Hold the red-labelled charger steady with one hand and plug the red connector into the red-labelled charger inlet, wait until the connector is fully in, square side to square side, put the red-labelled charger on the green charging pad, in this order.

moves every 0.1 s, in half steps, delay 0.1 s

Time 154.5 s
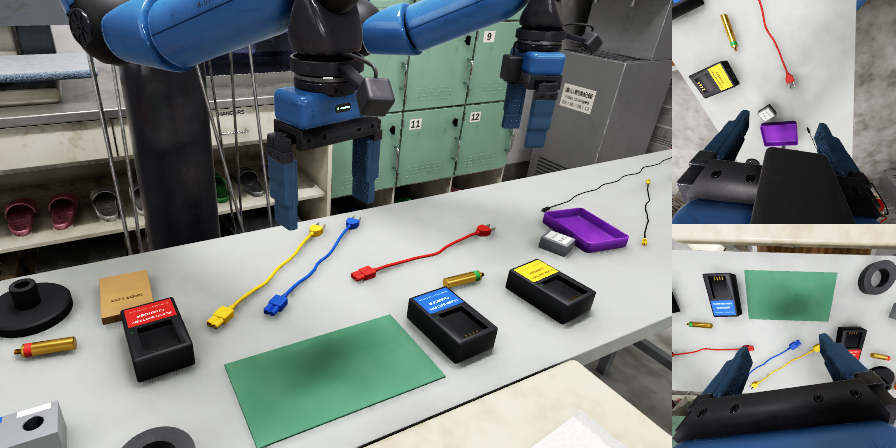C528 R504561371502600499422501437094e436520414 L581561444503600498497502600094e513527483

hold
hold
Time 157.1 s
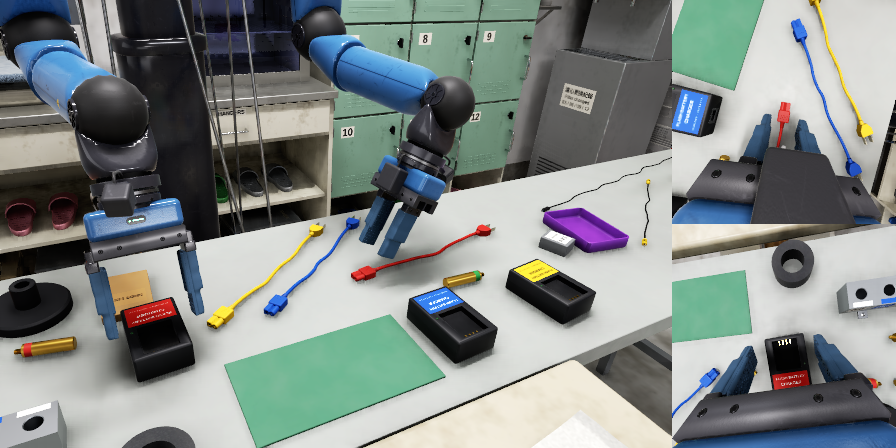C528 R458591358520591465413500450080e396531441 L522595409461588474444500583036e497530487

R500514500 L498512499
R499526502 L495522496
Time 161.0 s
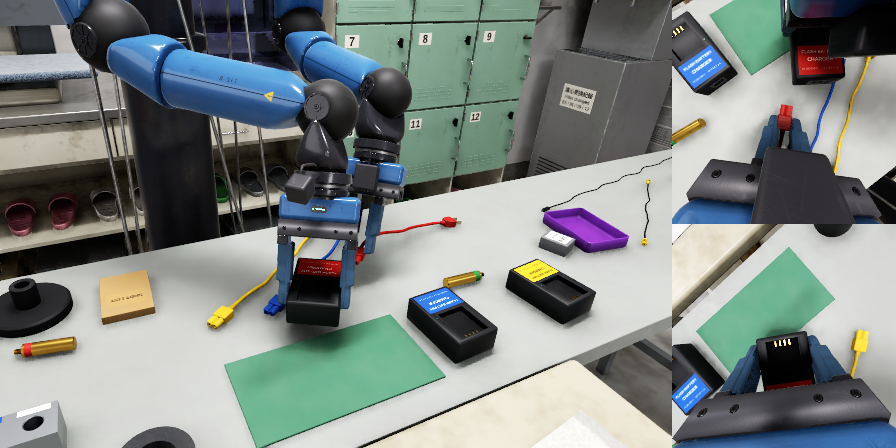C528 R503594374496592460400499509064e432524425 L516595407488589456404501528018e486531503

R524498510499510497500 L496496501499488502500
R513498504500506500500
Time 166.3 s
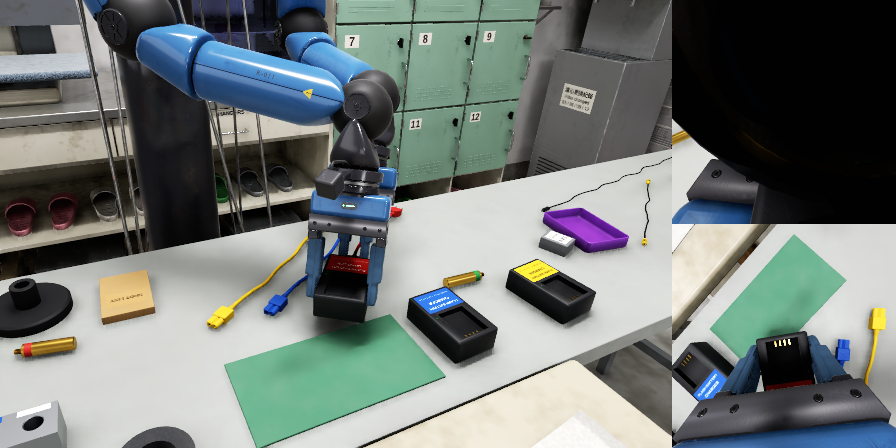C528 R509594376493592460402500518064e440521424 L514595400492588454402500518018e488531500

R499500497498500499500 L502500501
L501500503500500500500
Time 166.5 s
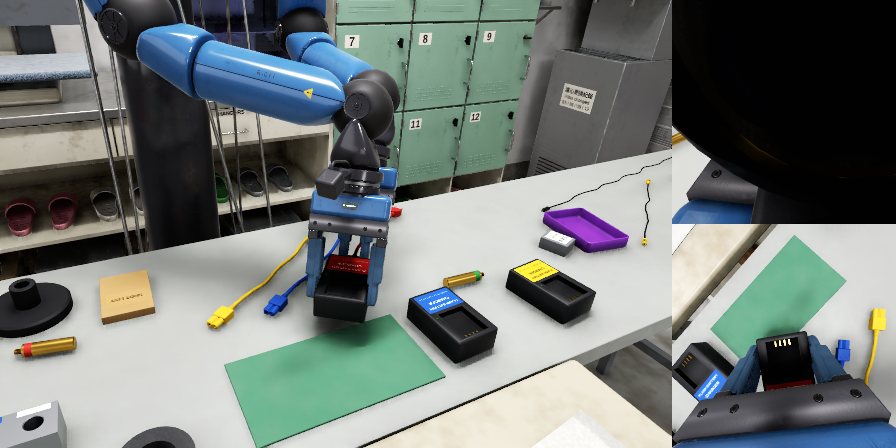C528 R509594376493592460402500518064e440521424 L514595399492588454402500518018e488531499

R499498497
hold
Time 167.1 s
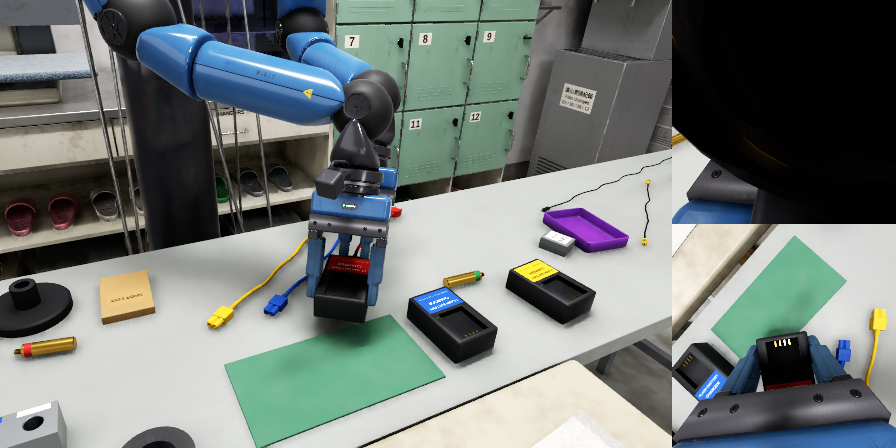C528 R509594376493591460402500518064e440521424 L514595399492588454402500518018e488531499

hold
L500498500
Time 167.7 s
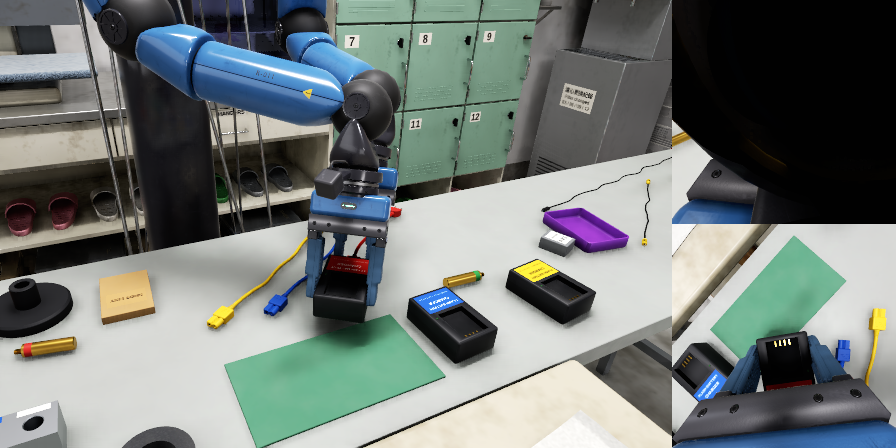C528 R509594376493591460402500518064e440521424 L514594399491588454402500518033e488531499

R501498498 L503480516
R504500493500496500500 L512464529
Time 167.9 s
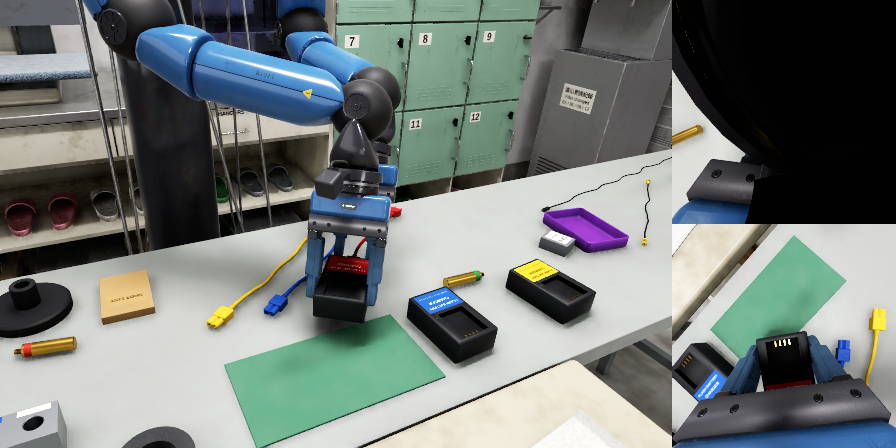C528 R509594376493591460402500518064e440521424 L514593400491588454402500518033e488531500

R511500487502492501500 L520452542
R521498473502486501500 L533452555
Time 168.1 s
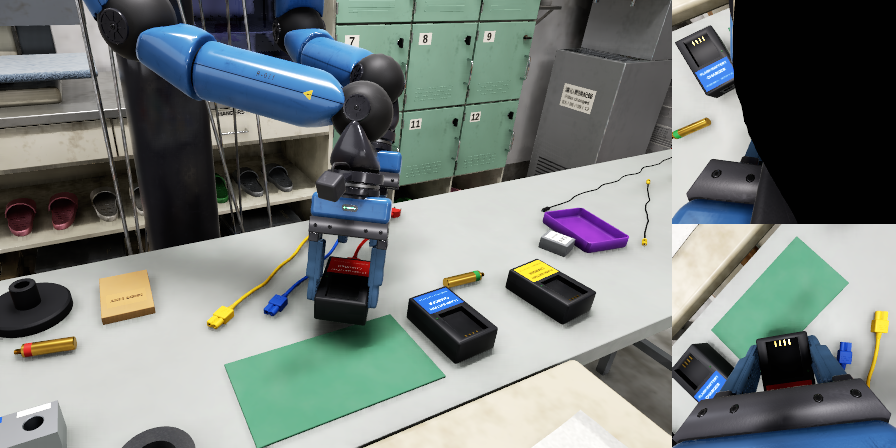C528 R510595375494591460401500516064e440521423 L516588404491588454402500518033e487531502

R532498460500478500500 L544458560
R537502449500472500500 L544468554
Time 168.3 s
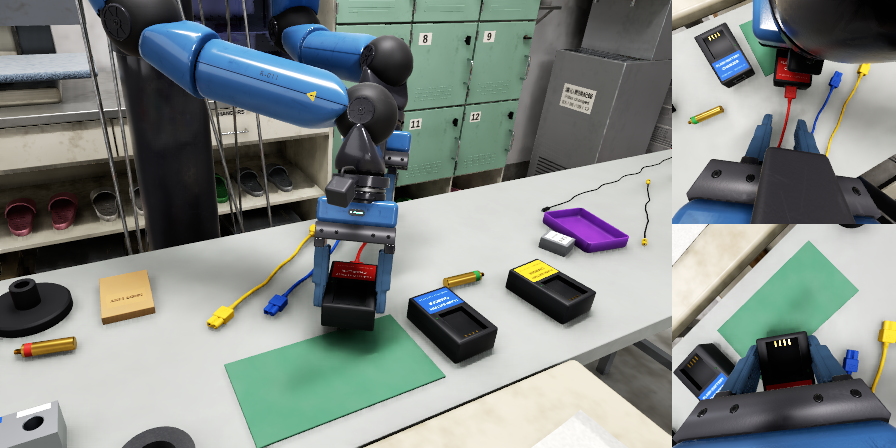C528 R513595371496591460400500509064e442519422 L520583410491588454402500518033e484531506

R540504448501468498500 L536478543
R533504456501466498500 L524486529
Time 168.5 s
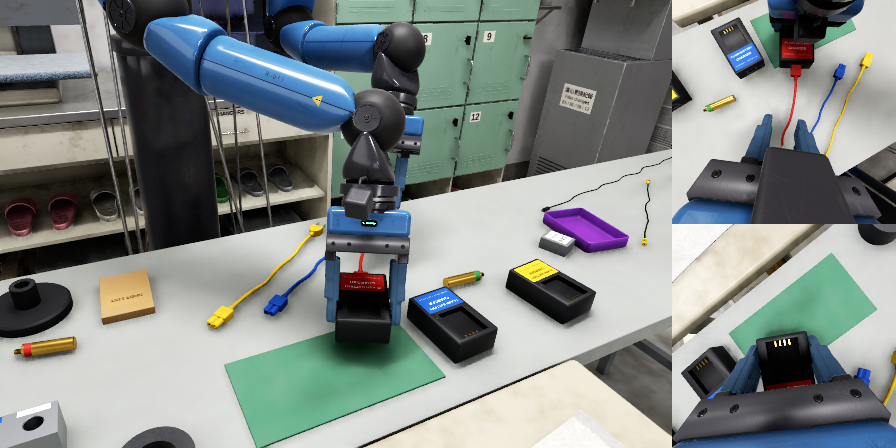C528 R517595365500591460400499498064e446517419 L524580416491588453402500518033e482530507

R524506470501468498500 L515492518
R517506478500470500500 L506496508
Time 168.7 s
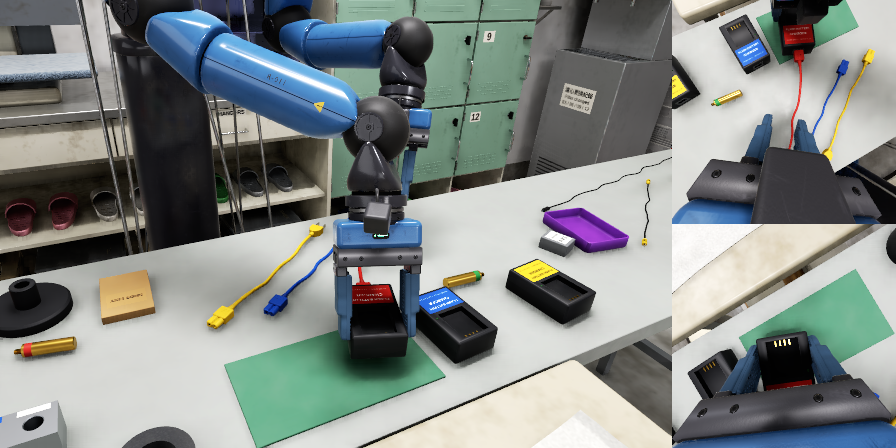C528 R520596361506592460401500485064e448514415 L527579419491588454402500518033e481530507

R514508483500472500500
R513512487500478500500
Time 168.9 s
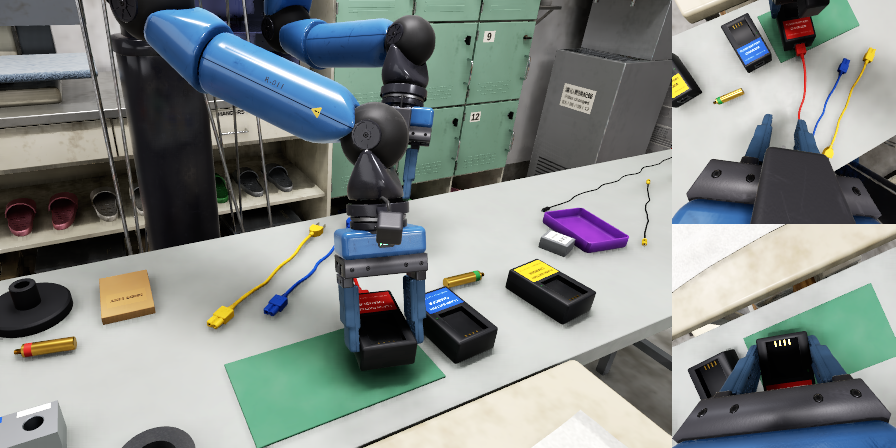C528 R522597358510592461403500474064e449513414 L527578419491588454402500518033e480530507

R509516490500484500500
R506516496
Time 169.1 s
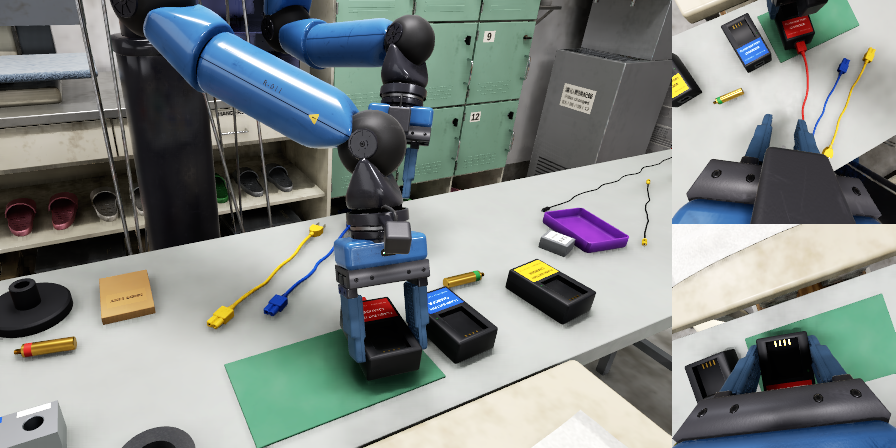C528 R523599357513591462406500467064e450512412 L527578419491588454402500518033e481530507

R500514500501498498500
hold
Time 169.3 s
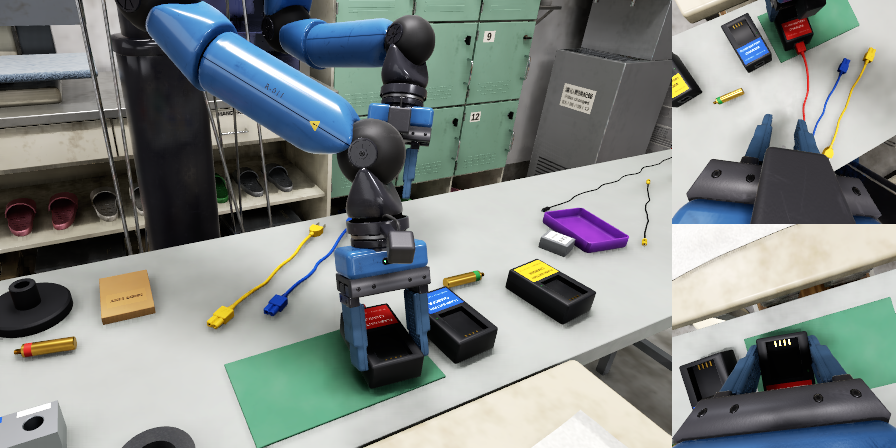C528 R524601357514591462406500465064e452510411 L527578419491588454402500518033e481530507

hold
hold
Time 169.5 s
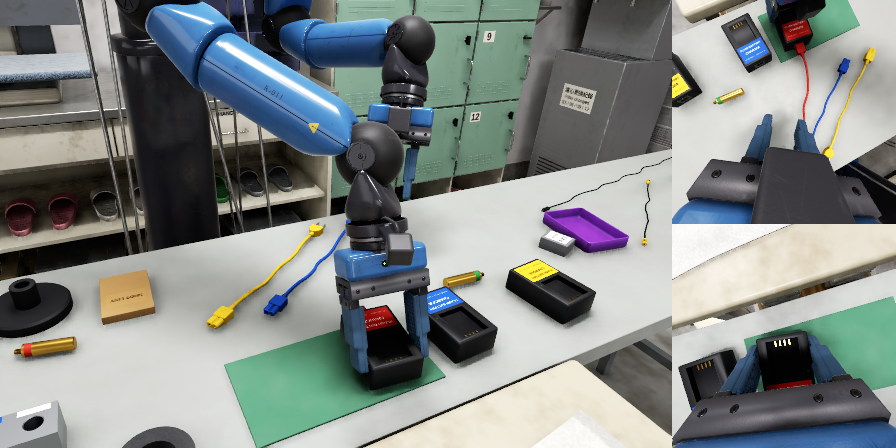C528 R524601357515591462406500465064e452510411 L527578419491588454402500518033e481530507

hold
R500500500500500500514
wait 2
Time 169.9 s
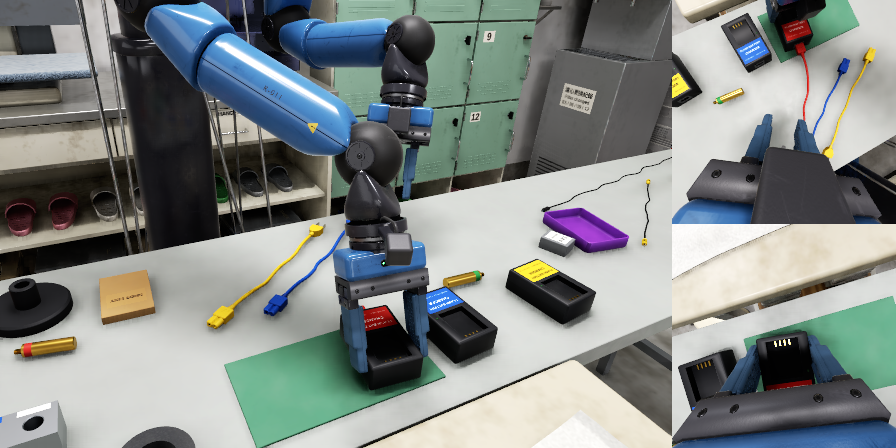C528 R524601357515591462406500465064e452510411 L527578419491588454402500518033e481530507

hold
hold
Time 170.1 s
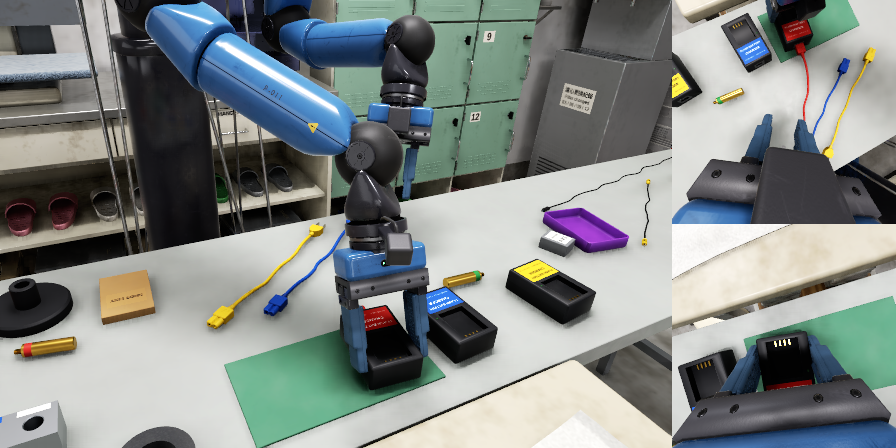C528 R524601357515591462406500465064e452510411 L527578419491588454402500518033e481530507

hold
hold
R500490500
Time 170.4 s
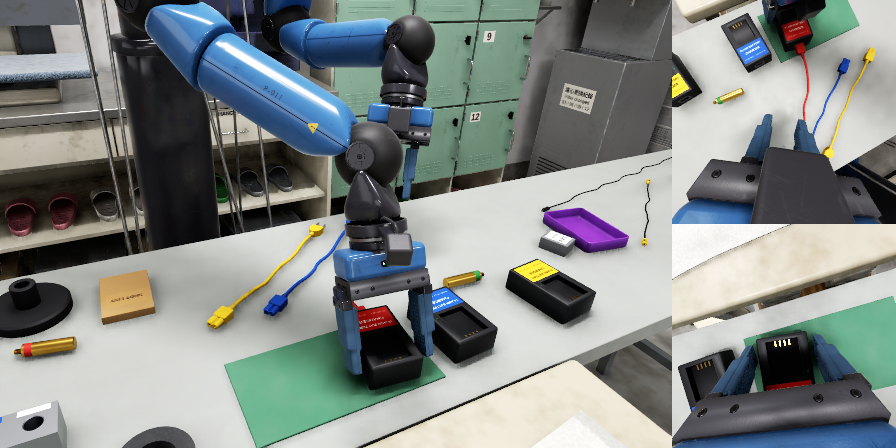C528 R524601357515591462406500465078e452510411 L527578419491588454402500518033e481530507

R499476502
R494452504
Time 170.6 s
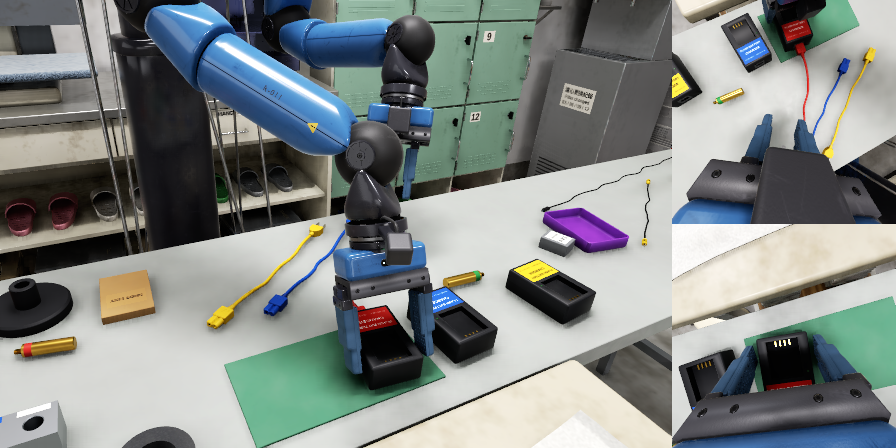C528 R524600357515591462406500465078e451511411 L527578419491588454402500518033e481530507

R489432507
R480420508
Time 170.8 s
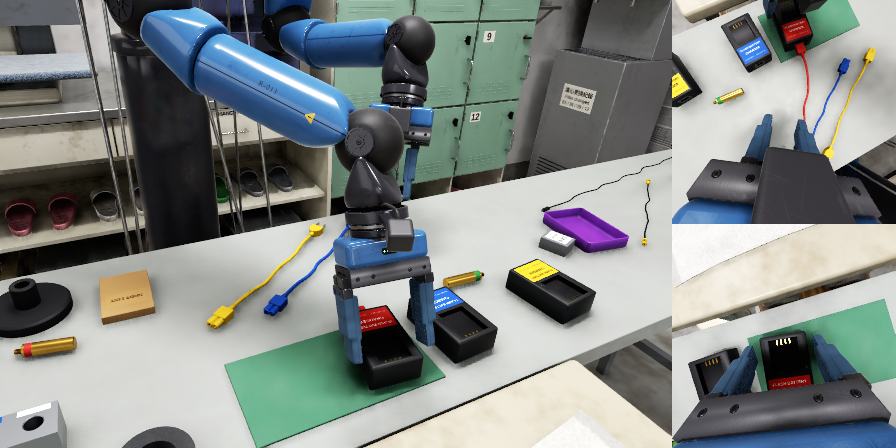C528 R523597357515591462406500465078e447514413 L527578419491588454402500518033e481530507

R474418508
R472430508499500502500
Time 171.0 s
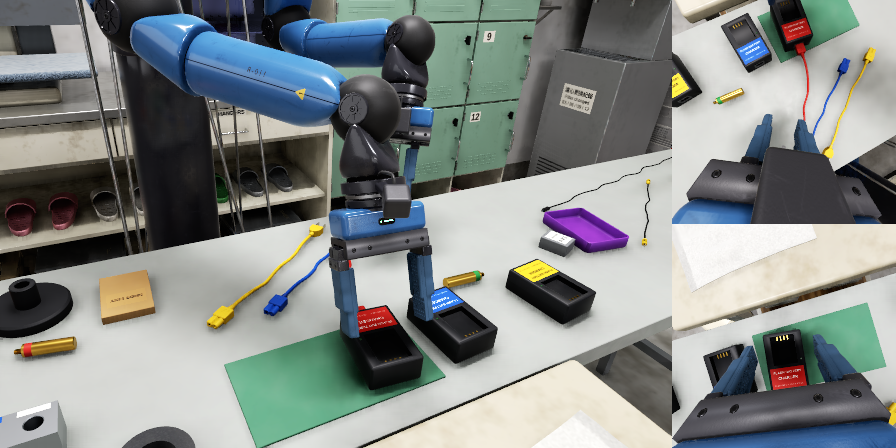C528 R521587358515591462406501465078e442518416 L527578419491588454402500518033e481530507

R477444507
R484462505
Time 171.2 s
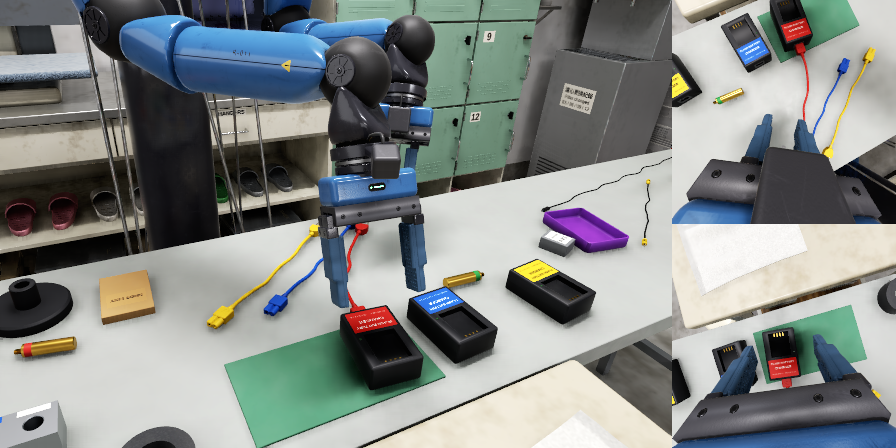C528 R519580359515591462406501465078e438520417 L527578419491588454402500518033e481530507

R491478501
hold
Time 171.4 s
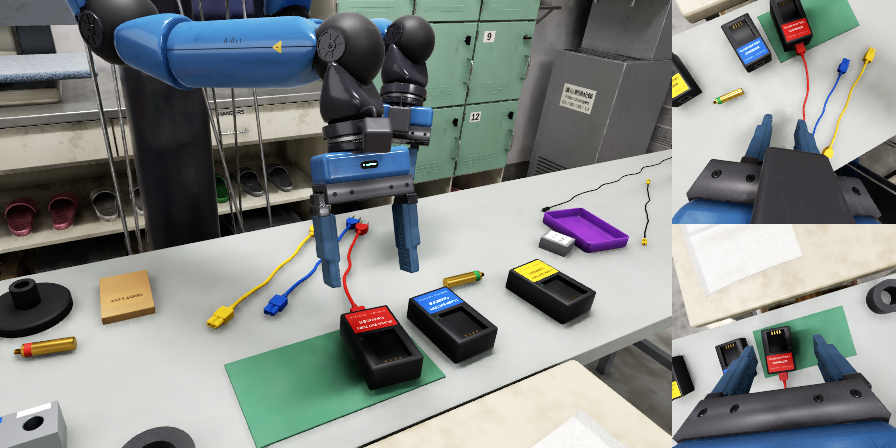C528 R516574360515591462407500465078e436521418 L527578419491588454402500518033e481530507

hold
R500498500
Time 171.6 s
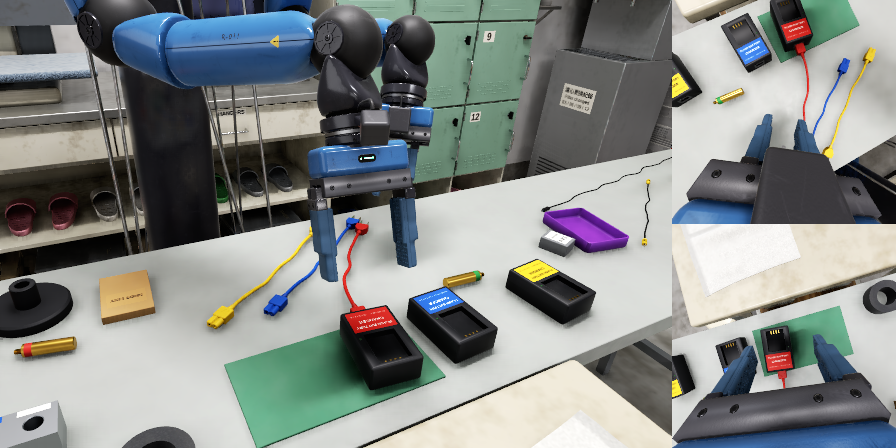C528 R516573360514591462406500465078e436522418 L527578419491588454402500518033e481530507

hold
hold
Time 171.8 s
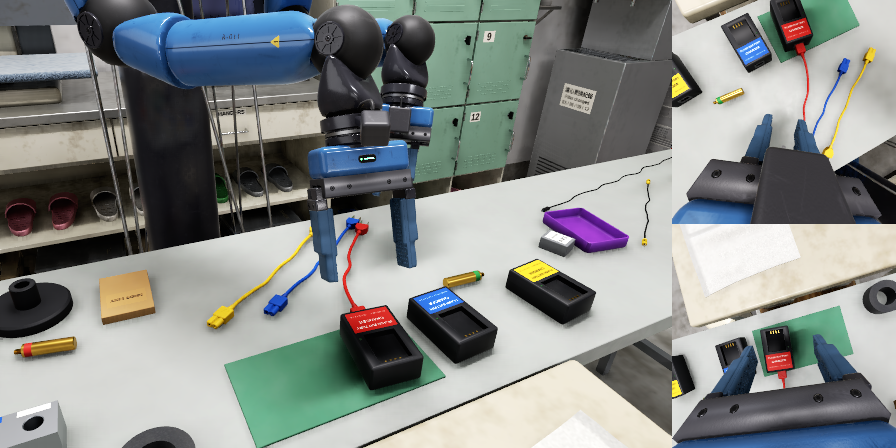C528 R516573360514591462406500465078e436521418 L527578419491588454402500518033e481530507

hold
hold
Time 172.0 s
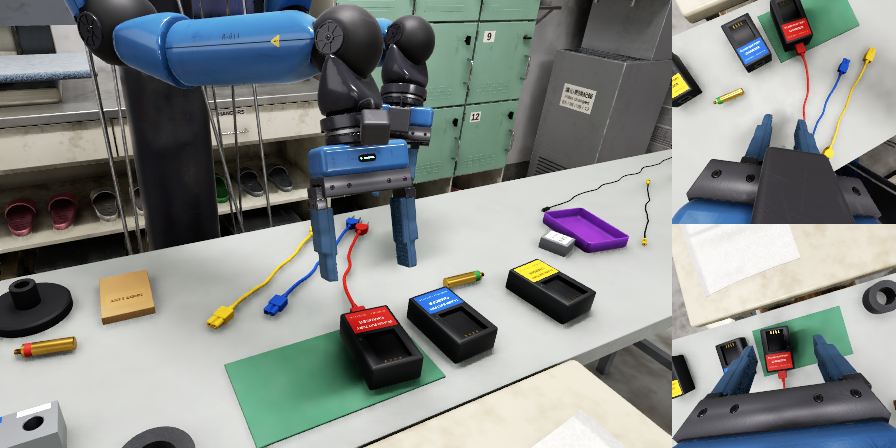C528 R516573360514591462406500465078e436521418 L527578419491588454402500518033e481530507

hold
hold
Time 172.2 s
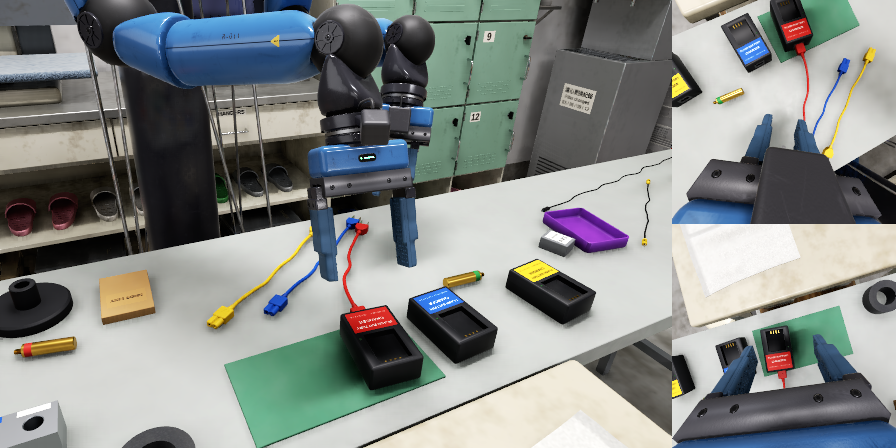C528 R516573360514591462406500465078e436521418 L527578419491588454402500518033e481530507

hold
hold
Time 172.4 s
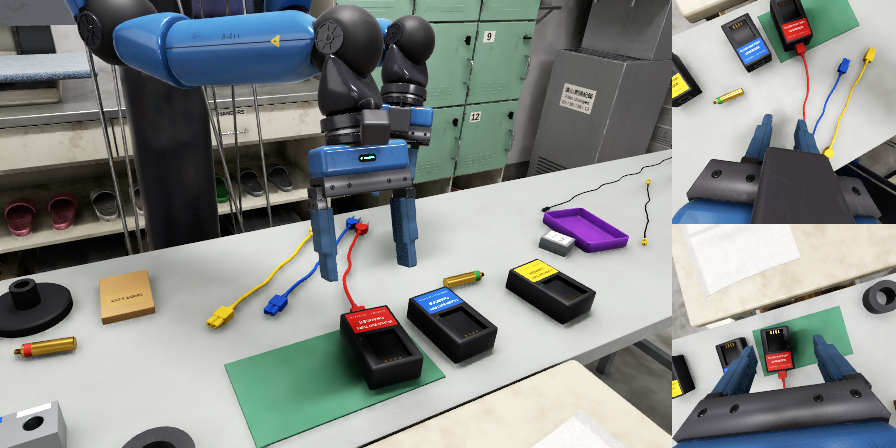C528 R516573360514591462406500465078e436521418 L527578419491588454402500518033e481530507

hold
hold
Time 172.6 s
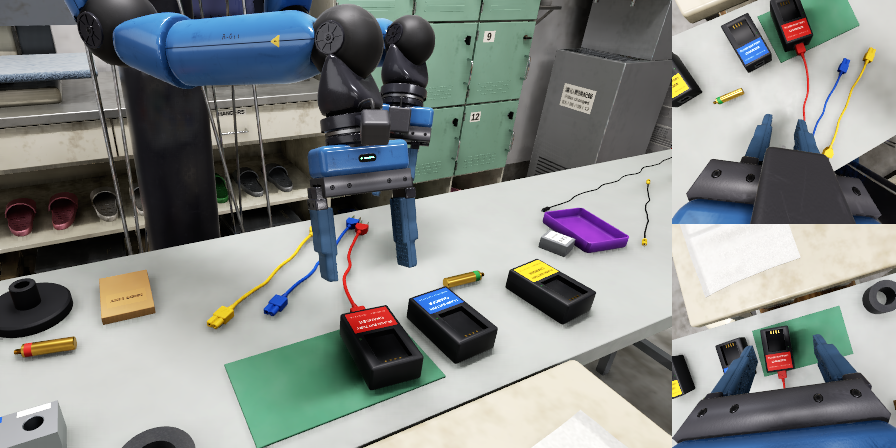C528 R516573360514591462406500465078e436521418 L527578419491588454402500518033e481530507

done
